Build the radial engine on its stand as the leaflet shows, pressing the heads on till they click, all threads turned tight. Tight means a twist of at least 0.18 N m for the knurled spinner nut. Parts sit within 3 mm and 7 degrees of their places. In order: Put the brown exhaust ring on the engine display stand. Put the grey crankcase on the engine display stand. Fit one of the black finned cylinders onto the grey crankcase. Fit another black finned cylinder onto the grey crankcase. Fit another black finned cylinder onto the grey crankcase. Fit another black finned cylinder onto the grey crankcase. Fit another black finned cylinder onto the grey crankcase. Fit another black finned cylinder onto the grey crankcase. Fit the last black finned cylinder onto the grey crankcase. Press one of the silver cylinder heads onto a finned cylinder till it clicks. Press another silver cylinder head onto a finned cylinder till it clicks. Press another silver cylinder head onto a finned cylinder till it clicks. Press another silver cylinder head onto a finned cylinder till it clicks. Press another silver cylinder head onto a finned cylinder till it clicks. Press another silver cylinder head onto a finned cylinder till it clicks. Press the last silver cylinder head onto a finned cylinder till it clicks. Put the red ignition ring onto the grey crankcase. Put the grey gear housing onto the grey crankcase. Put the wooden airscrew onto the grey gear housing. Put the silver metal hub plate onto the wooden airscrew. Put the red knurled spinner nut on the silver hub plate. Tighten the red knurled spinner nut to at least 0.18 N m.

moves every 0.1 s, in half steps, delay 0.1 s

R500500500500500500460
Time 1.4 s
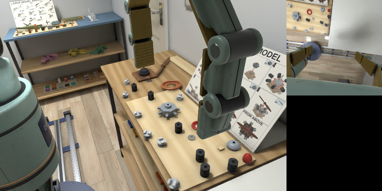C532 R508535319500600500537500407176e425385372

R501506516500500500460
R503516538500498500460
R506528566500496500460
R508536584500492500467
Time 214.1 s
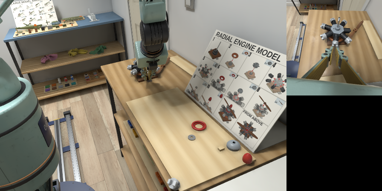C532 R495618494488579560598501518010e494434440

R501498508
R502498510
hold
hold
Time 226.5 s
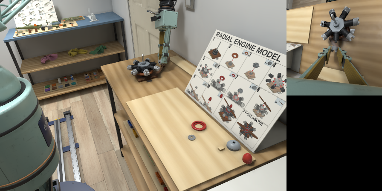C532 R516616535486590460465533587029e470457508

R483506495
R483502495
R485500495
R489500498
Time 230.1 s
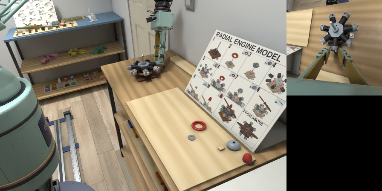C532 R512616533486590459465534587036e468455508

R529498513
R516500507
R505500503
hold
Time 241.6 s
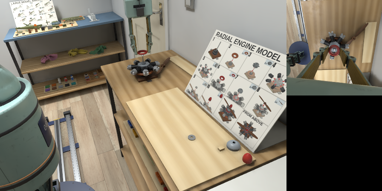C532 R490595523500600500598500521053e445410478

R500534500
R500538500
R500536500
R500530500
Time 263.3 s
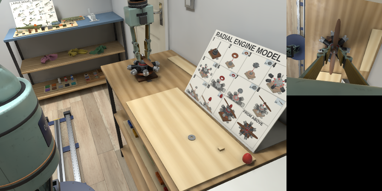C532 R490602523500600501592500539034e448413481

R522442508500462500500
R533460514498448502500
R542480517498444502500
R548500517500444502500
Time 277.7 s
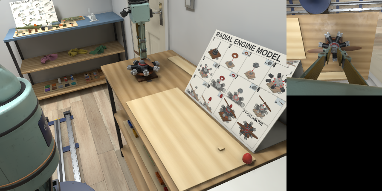C532 R490600523500600500479500598034e448413481

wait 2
R502488498
R503464495
R512452475500502500500
R530460442500506500500
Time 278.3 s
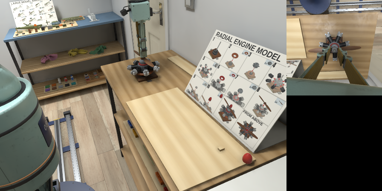C532 R491595522500600500479500598034e446410477

R547478412500510500500
R552492399500514502500
R552500397498516500500
R552506395498520500500
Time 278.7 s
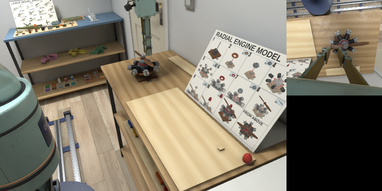C532 R500591504499600501487499599034e452406463

R552506397498522498500
R552508397496524499500
R552510397496524499500
R552510397496522499500
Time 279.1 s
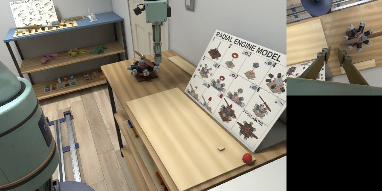C532 R511592482499600502504498600034e460406450

R553510394496522499500
R552510397496524499500
R552512397496524499500
R552512397496522499500
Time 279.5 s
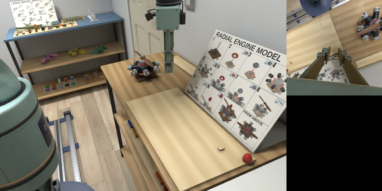C532 R522594460499600502521498598034e468408437

R554512396495522497500
R554512396495524497500
R552514397496524499500
R554514396496522499500
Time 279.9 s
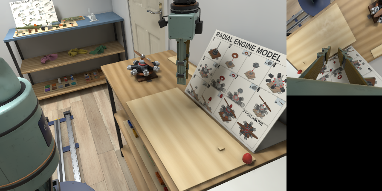C532 R533596438499600502537499593034e475411423

R554514396495522497500
R552514397495522497500
R554514396496522499500
R554514396496524499500
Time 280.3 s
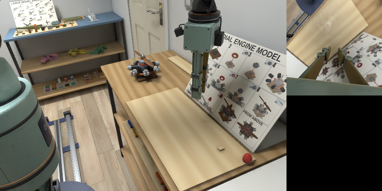C532 R542599419499600502550499587034e480415413

R554516396496524499500
R554518396495524497500
R554520396495522497500
R552520397497520496500
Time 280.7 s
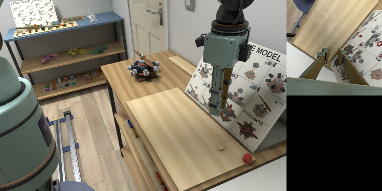C532 R555602395499600501565500576034e489423396

R552524399497518496500
R551532401496514499500
R542540419496508499500
R527550448
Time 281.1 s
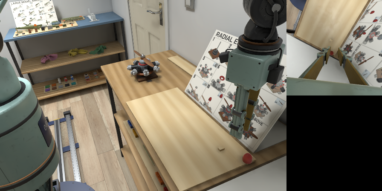C532 R565608374498600501574500568034e496432383

R512544475497502496500
R507526493
hold
hold
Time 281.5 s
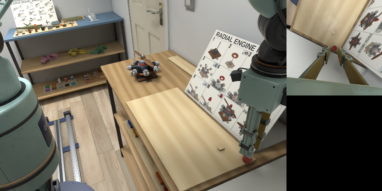C532 R568615368499600501575500567034e499437381

hold
R500516502
R501532504
R500542502
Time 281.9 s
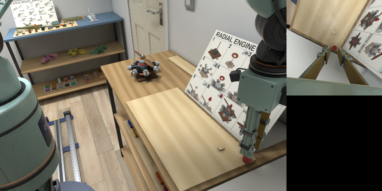C532 R568617369500600501574500567034e500438381

R500540500
R500532500
R500522500
R498510500
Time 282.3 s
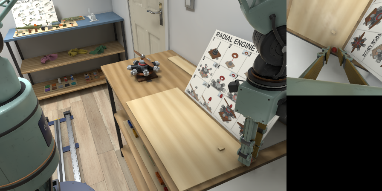C532 R568625369499600501574500567034e503443381

R500504500
hold
hold
R500500500498500500489
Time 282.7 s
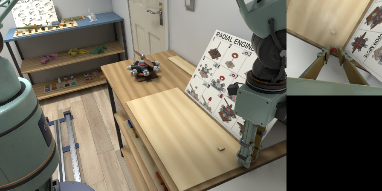C532 R568625369500600500575500567034e504443381

hold
hold
hold
hold
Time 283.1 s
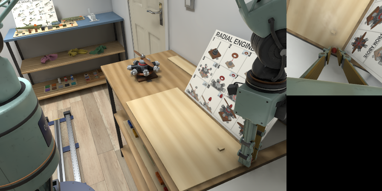C532 R568625369500600500575501567025e504443381

hold
R497474505500500500497
R492450514500498500500
R478438543500496500500
R465450574500492500500
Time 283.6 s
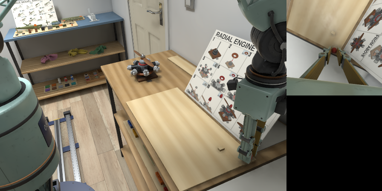C532 R567619371500600500574500567025e499436384

R453460594500486500500
R449466599500480502500
R450472601502476502500
R450476603503474504500
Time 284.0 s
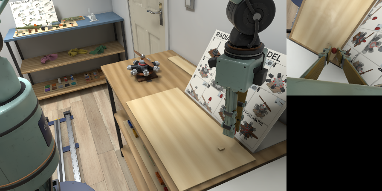C532 R557610391501600499566500575025e492426398

R446476604503474504500
R448478603503474504500
R446478602503474504500
R448478601503472504500
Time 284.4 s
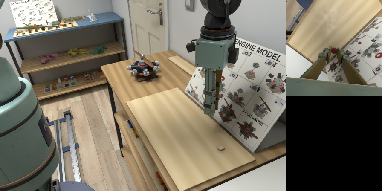C532 R546605412501600499550500586025e484418412

R448480603503472504500
R448480603503474504500
R446480604503474504500
R448480603502474502500
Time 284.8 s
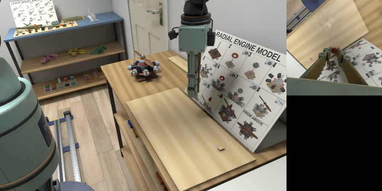C532 R535601434501600499533501595025e477413426

R448482603503472504500
R448482603503472504500
R448482603503474504500
R446480604503474504500
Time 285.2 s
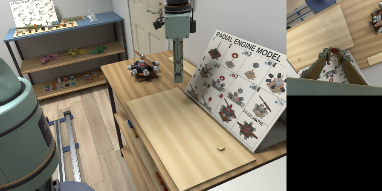C532 R526597453501600498516501599025e470410437

R448484603505474503500
R448484603505474503500
R446482604504472501500
R448484605502472502500
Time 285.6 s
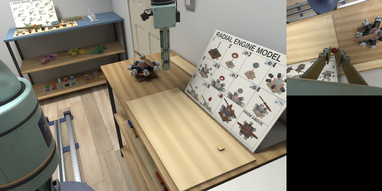C532 R515593474501600499497501600025e461407449

R448486603503474504500
R448486605503474504500
R447488606505474503500
R447490606505476503500
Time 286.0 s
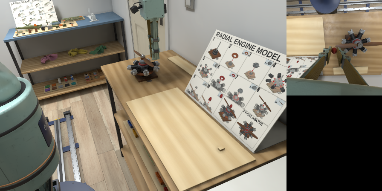C532 R502589499501600498475502597025e449405464

R450496603503482504500
R451504597503488504500
R463524572
R478538545504496501500
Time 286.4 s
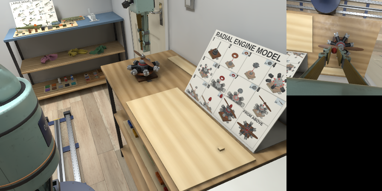C532 R492589519501600498464502593025e444408476

R492530520
hold
hold
hold
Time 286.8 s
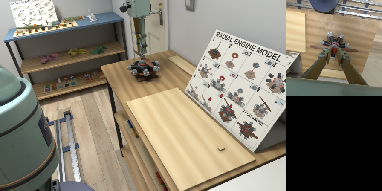C532 R490594523500600499463501593025e445410478

R502504502
R502506502
R500508500
R500508500
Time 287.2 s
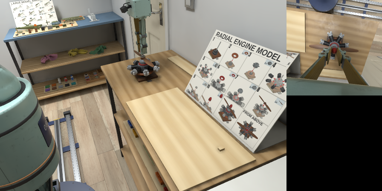C532 R490595523500600500462500593025e446411479

R500510500
R500510500
hold
hold
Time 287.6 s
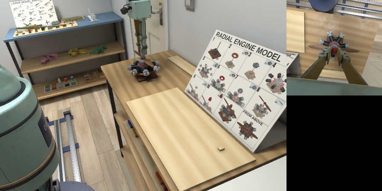C532 R490597523500600500463500593025e446412480

hold
R500502500
R500506500
R500508500
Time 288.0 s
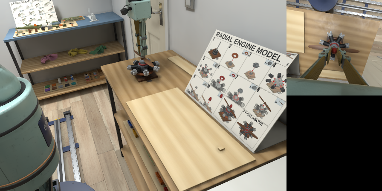C532 R490597523500600500463500593025e447412480

R500506502500506500500
R500504502500534500500
R500504502500566500500
R500504500500582500500
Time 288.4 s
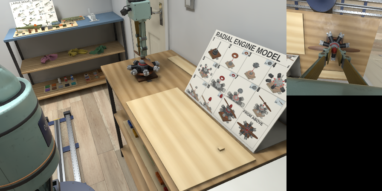C532 R490597523500600500478500598025e447412480

R500504500500584500500
R500504500500586500500
R500504500500586500500
R500504500500584500500
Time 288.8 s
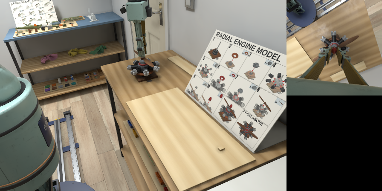C532 R490597523500600500539500592025e447412480

R500504500500584500500
R500504500500586500500
R500504500500586500500
R500504500500584500500
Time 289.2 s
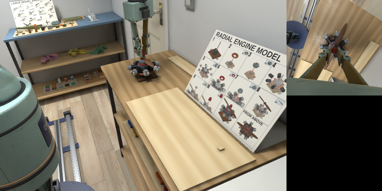C532 R490597523500600500585500552025e447412480

R500504500500584500500
R500504500500584500500
R500504500500584500500
R498504500500584500500
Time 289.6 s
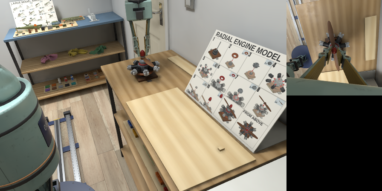C532 R490597523500600500600500493025e447412480

R498504500500586500500
R498504500500586500500
R498504500500584500500
R498504500500584500500
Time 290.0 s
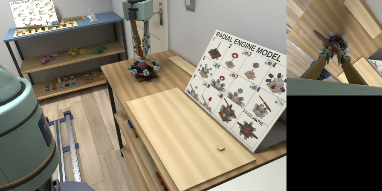C532 R490598523500600500582500442025e447412480

R498504500500584500500
R498504500500584502500
R498504500500584502500
R498504500500586502500
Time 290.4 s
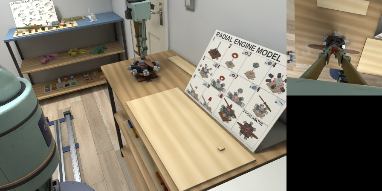C532 R490598523500600500526500404025e447412480

R498504500500586500500
R498504500500584500500
R498504502500584500500
R498504502500584502500
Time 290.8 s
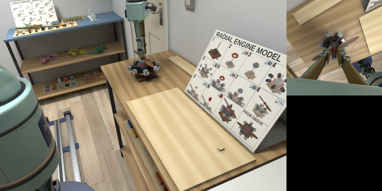C532 R490598523501600500465500406025e446412480

R498504502500584502500
R498504500500584502500
R498504502500584500500
R498504502500584500500
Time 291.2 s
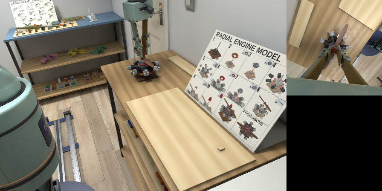C532 R490598523500600500417500444025e447412480

R498504502502584500500
R500504502502586500500
R500504502500586500500
R500504502500584502500
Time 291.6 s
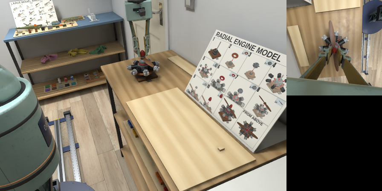C532 R490598523501600500400501503025e447412480

R500504502502584500500
R500504502502564500500
R498504502500530500500
hold
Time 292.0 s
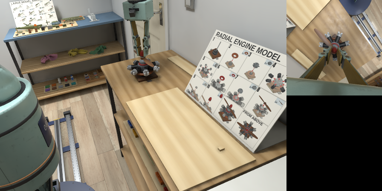C532 R490598523500600500413500549025e447412480

hold
R500504502502500500507
hold
hold
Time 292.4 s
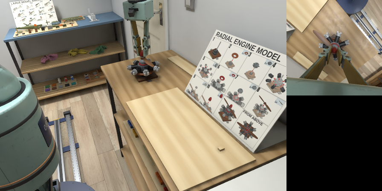C532 R490598523500600500414500552026e447412480

hold
R500500498500492500500
R500498498500464500500
R498496498500434500500
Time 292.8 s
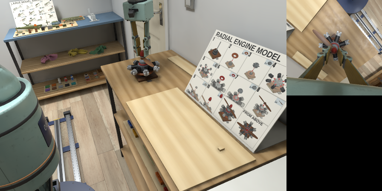C532 R490598523500600500412500547032e447412480

R498496498500420500500
R500498500500418500500
R502500500500416500500
R500500500500416500500
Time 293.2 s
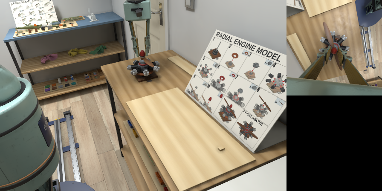C532 R490598523500600500400500491032e447412480

R500500500500416500500
R500500500500416500500
R500500500500416500500
R500500500500418500500
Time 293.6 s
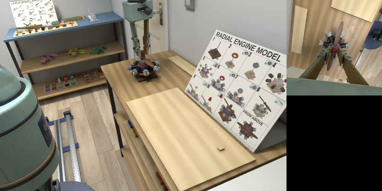C532 R490598523500600500425500434032e447412480

R500500500498418500500
R500500500498416500500
R500500500500416500500
R500500500500416500500
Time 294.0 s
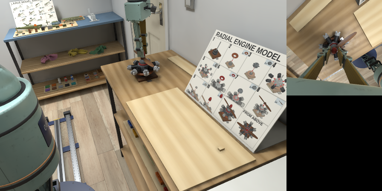C532 R490598523500600500477500403032e447412480

R500500500500418500500
R500500502500416500500
R500500500500416500500
R500500500500416500500
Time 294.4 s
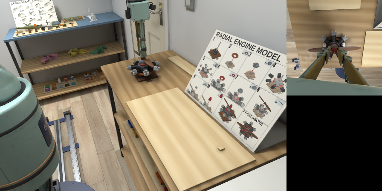C532 R490598523500600500538500408032e447412480

R500500500500418500500
R500500500500418500500
R500500500500416500500
R500500500500416500500
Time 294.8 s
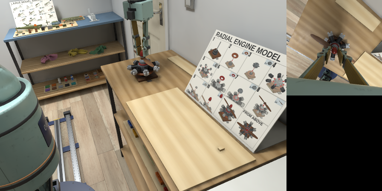C532 R490598523500600500584500446032e447412480

R500500500500416500500
R500500500500418500500
R500500500500418500500
R500500500500416500500
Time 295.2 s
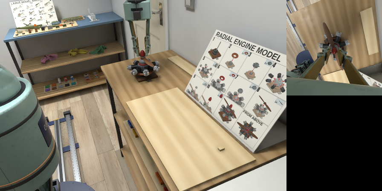C532 R490598523500600500600500506032e447412480

R500500500500416500500
R500500500500416500500
R500500500500416500500
R500500500500416500500
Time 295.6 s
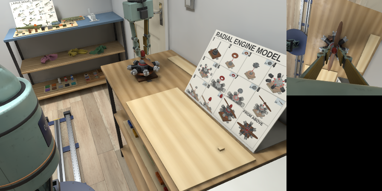C532 R490598523500600500578500563032e447412480

R500500500500418500500
R500500500500418500500
R500500500500416500500
R500500500500416500500
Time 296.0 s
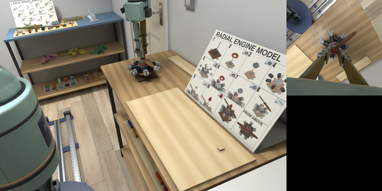C532 R490598523500600500534500594032e447412480

R500500500500418500500
R500500500500418500500
R500500500500438500500
R500500500500470500500
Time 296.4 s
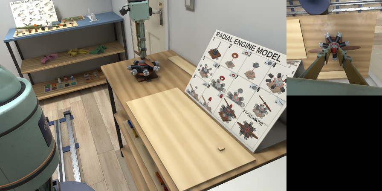C532 R490598523500600500467500594032e447412480

hold
hold
R500500500500502500490
hold
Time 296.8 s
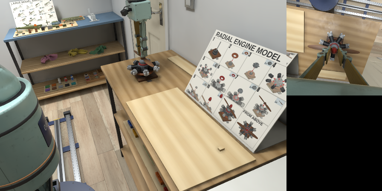C532 R490598523500600500461500592032e447412480

hold
hold
R500500500500508500500
R500500500500538500500
